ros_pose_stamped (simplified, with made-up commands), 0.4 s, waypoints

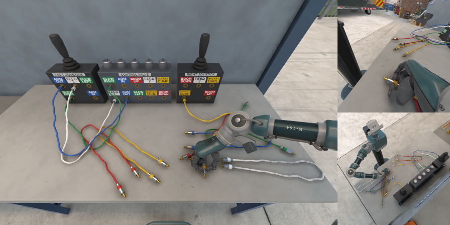R 312 -133 7, -43 3 -90, 3 100 2, 4, tips 18 32 109, 20 56 108, 7 45 63, -10 43 56, -22 42 51. Base. Head 0 47. Camera 132 -4 520, 68 0 -73, 0 -100 0
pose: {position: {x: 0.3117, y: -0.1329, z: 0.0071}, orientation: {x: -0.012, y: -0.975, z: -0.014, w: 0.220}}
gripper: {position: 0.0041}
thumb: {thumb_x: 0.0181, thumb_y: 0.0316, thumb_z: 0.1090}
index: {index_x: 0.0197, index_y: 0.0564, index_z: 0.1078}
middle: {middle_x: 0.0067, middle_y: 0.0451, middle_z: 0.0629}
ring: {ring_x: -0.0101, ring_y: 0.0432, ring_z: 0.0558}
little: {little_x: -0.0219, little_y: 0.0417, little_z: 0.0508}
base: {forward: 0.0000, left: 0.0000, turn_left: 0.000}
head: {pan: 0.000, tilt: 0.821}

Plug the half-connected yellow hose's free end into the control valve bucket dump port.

pose: {position: {x: 0.3116, y: -0.1331, z: 0.0038}, orientation: {x: -0.013, y: -0.975, z: -0.010, w: 0.220}}
gripper: {position: 0.0000}
thumb: {thumb_x: 0.0179, thumb_y: 0.0307, thumb_z: 0.1090}
index: {index_x: 0.0195, index_y: 0.0563, index_z: 0.1077}
middle: {middle_x: 0.0067, middle_y: 0.0451, middle_z: 0.0628}
ring: {ring_x: -0.0100, ring_y: 0.0437, ring_z: 0.0553}
little: {little_x: -0.0215, little_y: 0.0417, little_z: 0.0507}
base: {forward: 0.0001, left: -0.0002, turn_left: 0.000}
